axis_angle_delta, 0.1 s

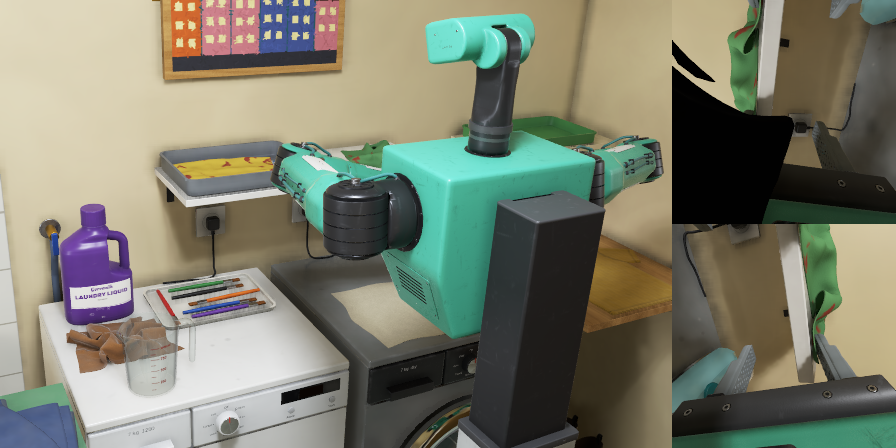R 688 -348 290, 96 11 -24, 24 2 97, 70. L 673 -220 291, 96 -14 -24, -24 5 -97, 70. Base. Camera -997 898 991, 80 -46 -38, -48 -88 5

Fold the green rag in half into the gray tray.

right position: -0.9 0.0 -0.3; rotation: 0.07 0.99 0.10 0.6; gripper: 6.9
left position: 0.0 0.0 -0.2; rotation: 0.39 0.92 -0.04 0.4; gripper: 6.9
base: 0.0 0.0 0.0
